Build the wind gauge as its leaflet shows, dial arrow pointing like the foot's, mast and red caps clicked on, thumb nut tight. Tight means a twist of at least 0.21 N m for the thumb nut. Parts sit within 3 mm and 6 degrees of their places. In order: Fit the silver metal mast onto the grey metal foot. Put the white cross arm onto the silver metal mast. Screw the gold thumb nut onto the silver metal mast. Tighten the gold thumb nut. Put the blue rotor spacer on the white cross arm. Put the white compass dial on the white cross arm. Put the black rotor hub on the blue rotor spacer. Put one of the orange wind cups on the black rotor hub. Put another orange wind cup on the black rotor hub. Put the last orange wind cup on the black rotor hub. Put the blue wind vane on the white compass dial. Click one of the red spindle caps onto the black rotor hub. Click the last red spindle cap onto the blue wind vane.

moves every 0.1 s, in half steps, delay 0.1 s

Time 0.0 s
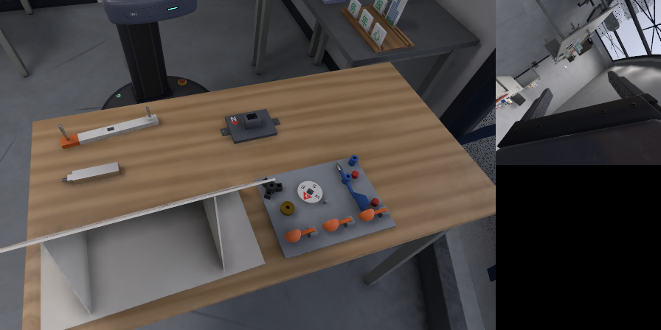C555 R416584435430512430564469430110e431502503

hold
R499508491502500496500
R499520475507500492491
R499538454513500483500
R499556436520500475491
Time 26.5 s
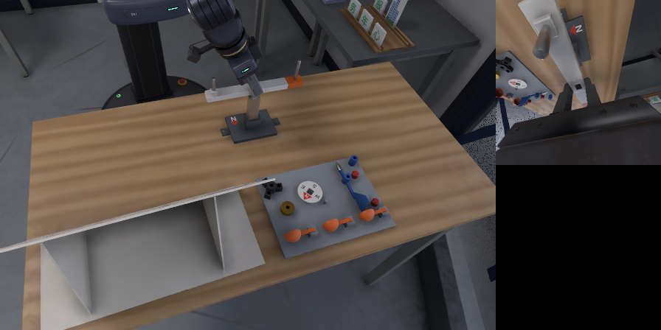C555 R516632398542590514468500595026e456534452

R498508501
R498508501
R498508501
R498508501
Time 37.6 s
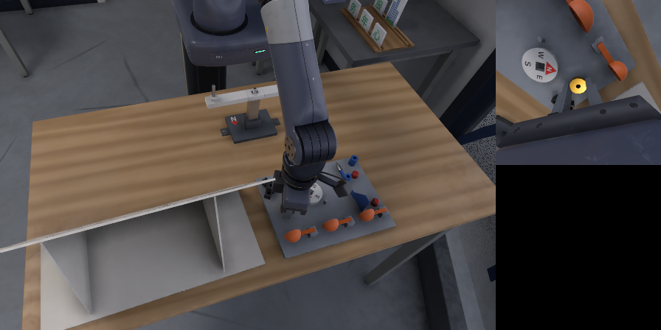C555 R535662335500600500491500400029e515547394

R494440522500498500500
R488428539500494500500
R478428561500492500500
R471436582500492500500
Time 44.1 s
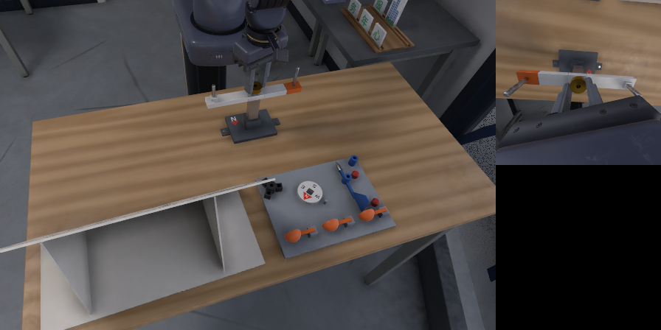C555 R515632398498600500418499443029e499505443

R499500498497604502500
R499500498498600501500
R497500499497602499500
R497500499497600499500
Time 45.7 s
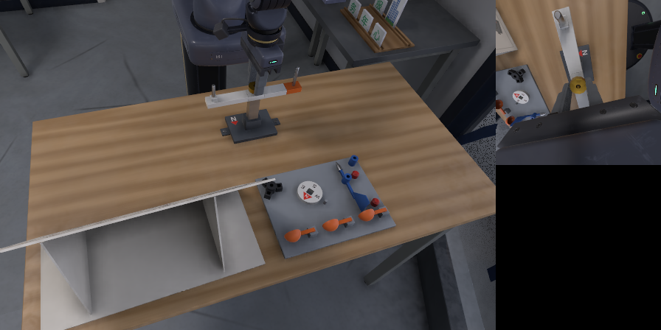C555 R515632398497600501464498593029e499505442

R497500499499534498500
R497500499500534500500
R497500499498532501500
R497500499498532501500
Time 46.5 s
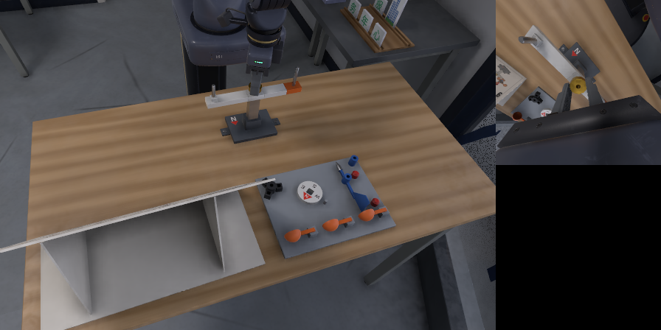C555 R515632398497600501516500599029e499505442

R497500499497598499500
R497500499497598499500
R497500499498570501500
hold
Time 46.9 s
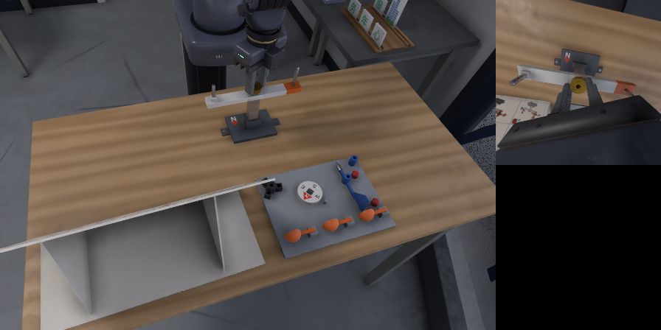C555 R515632398498600501575500567029e499505442

hold
R498500501498500501500
hold
hold
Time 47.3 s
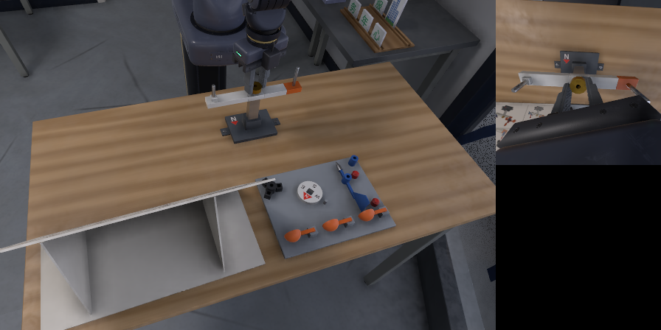C555 R515632398498600501579501562029e499505442

R497500499500500500510
R497500499500500500509
hold
hold
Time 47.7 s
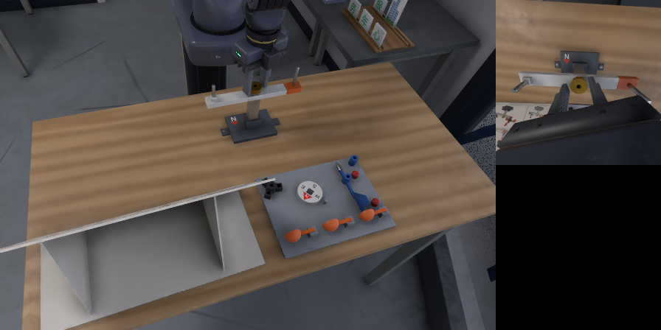C555 R515633398498600501579501562038e499505442

R500500500500496500500
R500500500500464500500
R498500501501424502500
R498498501503402501500
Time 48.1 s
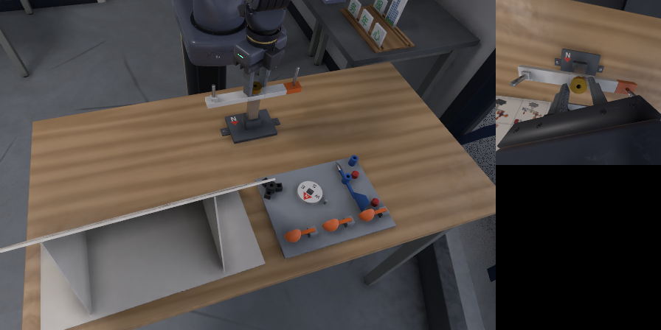C555 R515633398498600500566501575038e499505442

R498498501502396499500
R500500500502394499500
R500500500503396501500
R500500500503394501500
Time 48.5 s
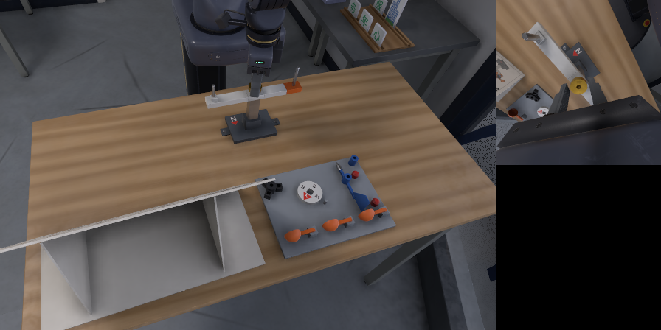C555 R515633398498600500495500600038e499505442

R498498501502394499500
R498498501502394499500
R498500501503394501500
R500500500503396501500
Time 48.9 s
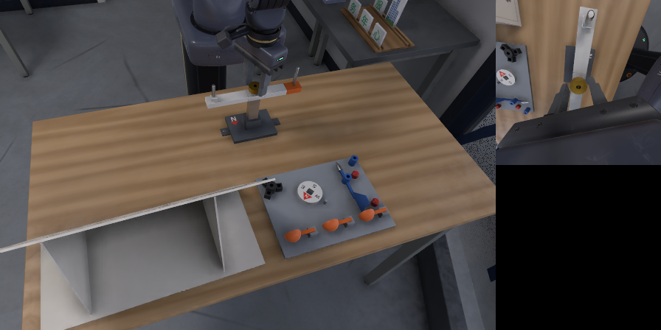C555 R515632398498600500425498567038e499505443

R500500500502394499500
R498498501502394499500
R498498501503396501500
R498500501503394501500
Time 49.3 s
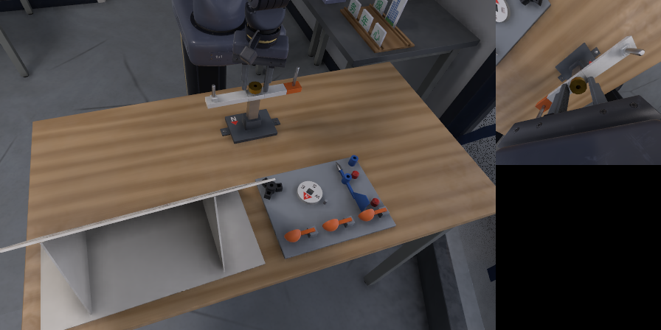C555 R515632398498600500400498495038e499505443

R500500500502394499500
R498500501502396499500
R498498501503394501500
R498498501503392501500
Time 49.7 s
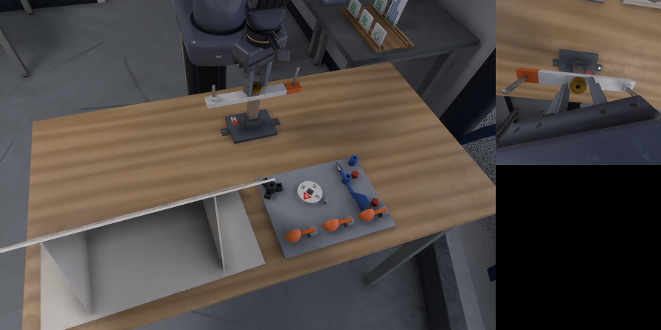C555 R515632398499600500434499425038e499505443

R500500500502396499500
R500500500502396499500
R498500501500396500500
R498498501500394500500
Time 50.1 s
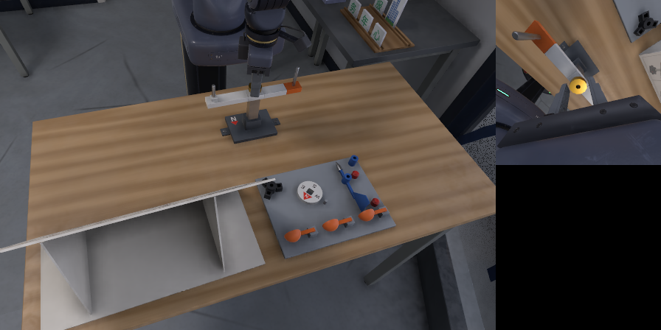C555 R515632398499600501506501400038e499505442

R498498501503396501500
R500500500503394501500
R500500500503394501500
R498498501502394499500
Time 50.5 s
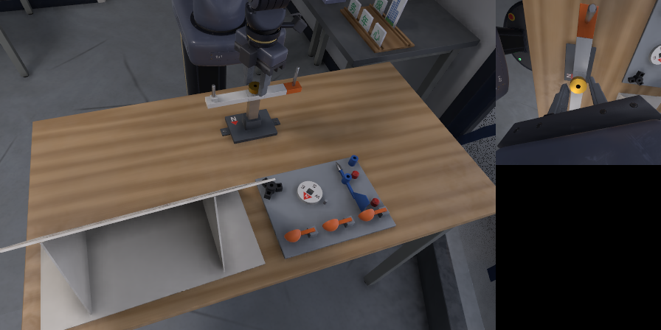C555 R515632398498600501575502434038e499505442

R498498501502398499500
R498500501500430500500
R500500500500472500500
hold
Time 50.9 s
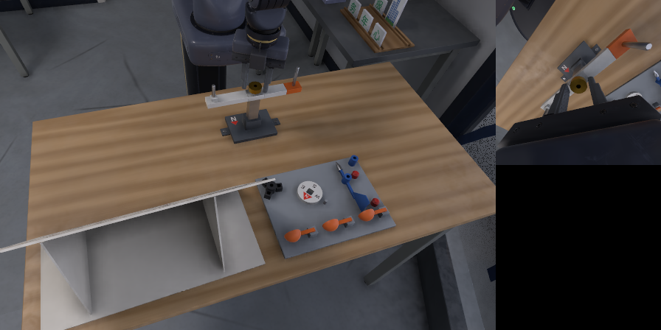C555 R515632398498600501599502488038e499505443

R498500501500500500489
R498500501
hold
hold
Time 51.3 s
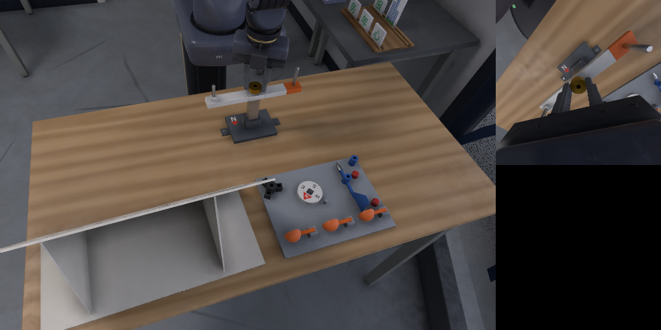C555 R515632398498600501599502489029e499505443

R497498499500504500500
R497498499500536500500
R497498499497576499500
R497498499497598499500
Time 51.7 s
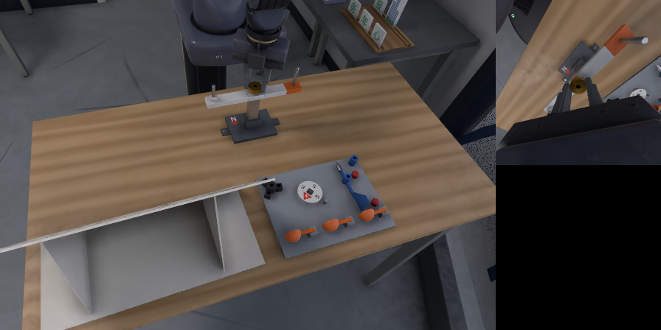C555 R515632398498600501596502471029e499505442

R498498501498606501500
R498500501498606501500
R497500499498608501500
R497500499497608499500
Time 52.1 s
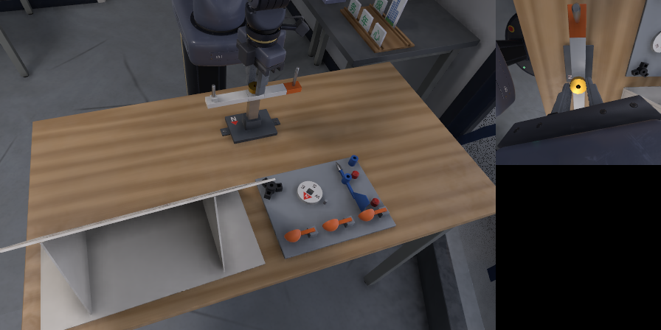C555 R515632398498600501548501412029e499505443

R497500499497606499500
R497500499498604501500
R498500501498604501500
R498500501498604501500
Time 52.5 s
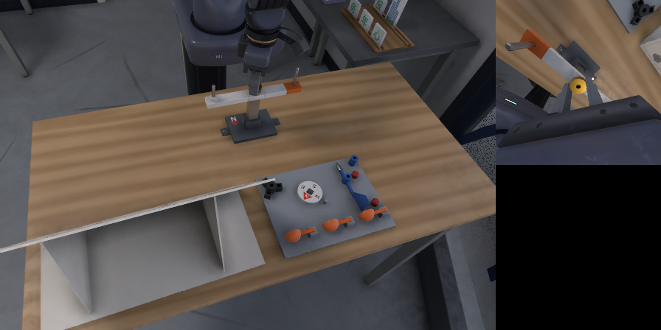C555 R515632398498600501471500404029e499505442

R499500498497606499500
R499500498497606499500
R497500499498606501500
R497500499498604501500
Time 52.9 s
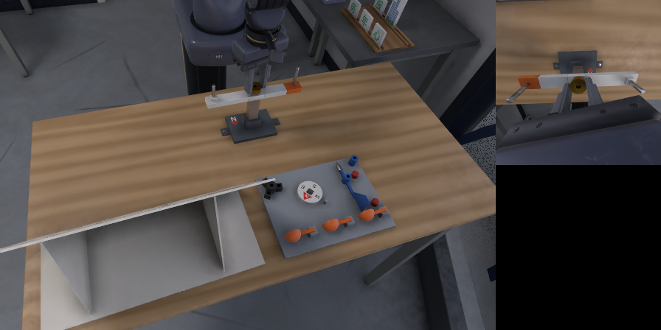C555 R515632398499600501412499453029e499505442

R497500499498604501500
R497500499497606502500
R497500499497604502500
R497500499497604499500
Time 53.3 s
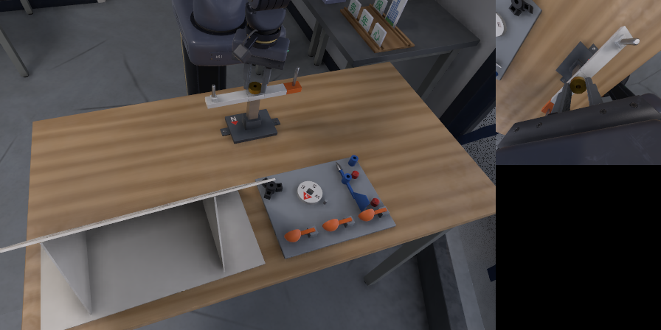C555 R515633398498600500404498529029e499505442

R497500499497606499500
R497500499498606501500
R498500501498606501500
R498500501498606501500
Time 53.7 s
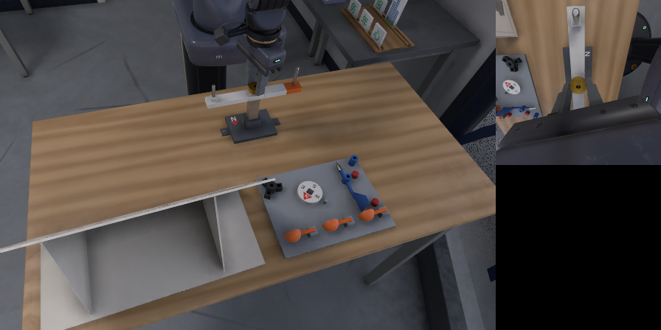C555 R515633398498600501453498588029e499505442

R497500499497606502500
R497500499497606502500
R498500501497606499500
R500500500497604499500
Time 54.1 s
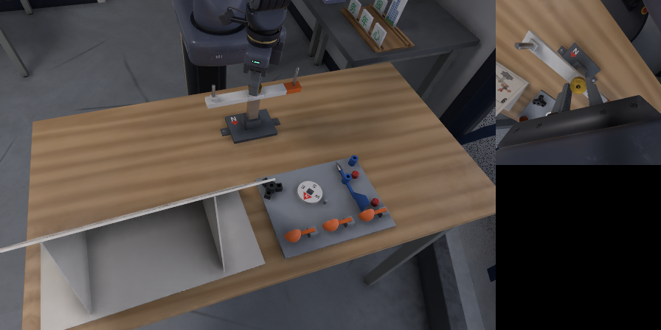C555 R515633398498600501529500596029e499505442

R499500498498604501500
R497500499498572501500
hold
hold
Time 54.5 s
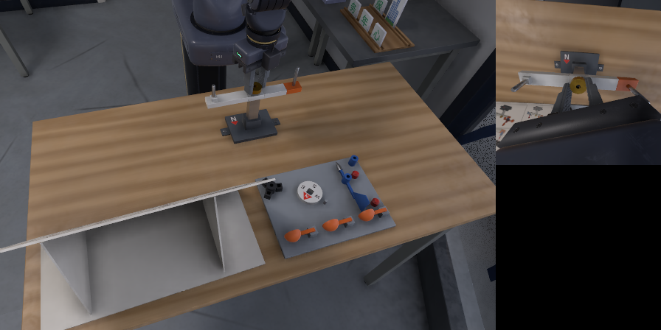C555 R515633398498600501579501562029e499505442

R497500499498500501500
hold
hold
R497500499500498500509
hold
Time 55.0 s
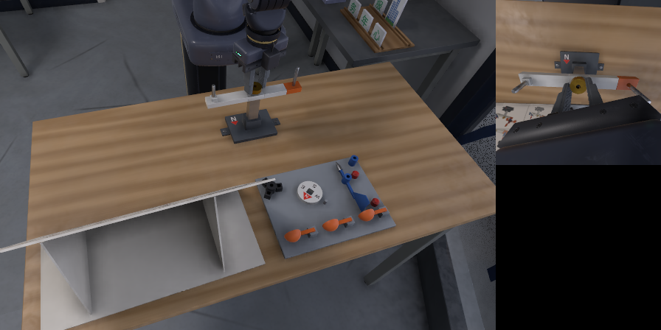C555 R515633398498600501579501561029e499505442

hold
R500498500
R501498502500498500500
R500498500500466500500
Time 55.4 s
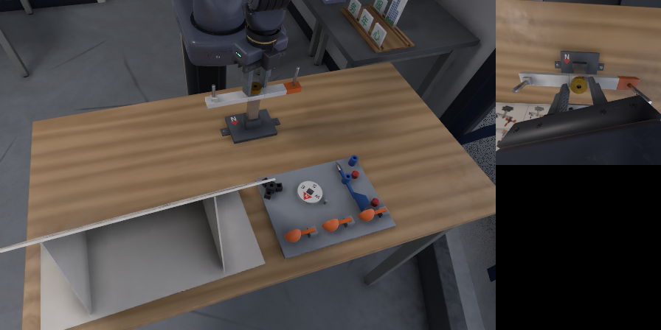C555 R515633398498600501579501562038e499505442

R498500501500424500500
R498500501502400499500
R498500501503394501500
R500500500503396501500
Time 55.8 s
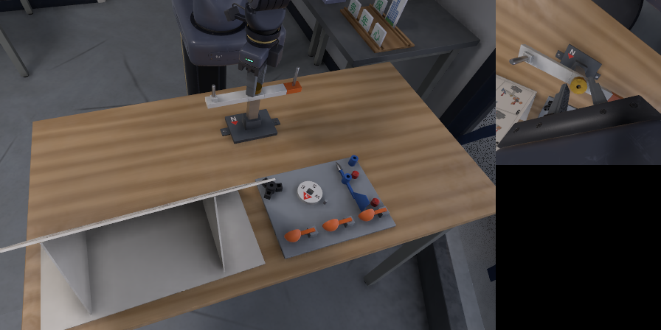C555 R515633398498600501533500594038e499505442

R500500500502394499500
R500500500502396499500
R498498501502396499500
R498498501502394499500
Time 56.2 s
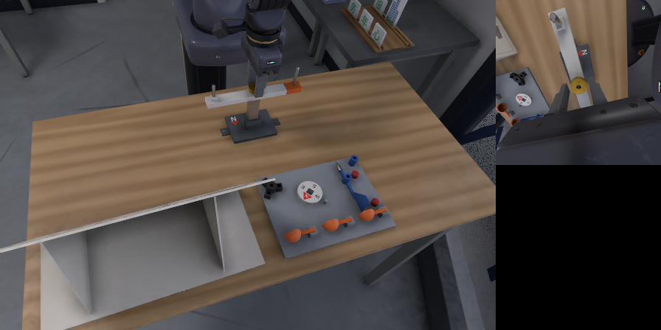C555 R515633398498600500456499590038e499505442

R498500501503396501500
R500500500503396501500
R500500500502396499500
R498500501502394499500
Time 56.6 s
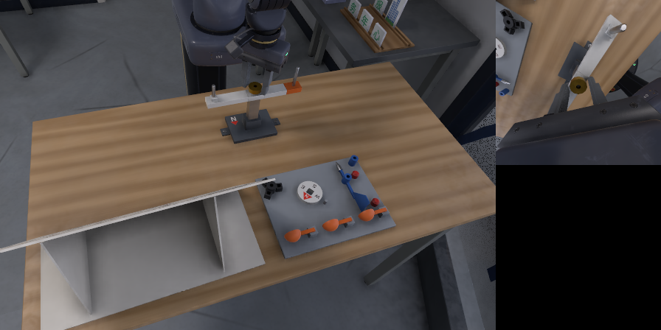C555 R515633398498600500406498534038e499505442

R498500501503394501500
R498498501503394501500
R500498500502394499500
R500500500502394499500
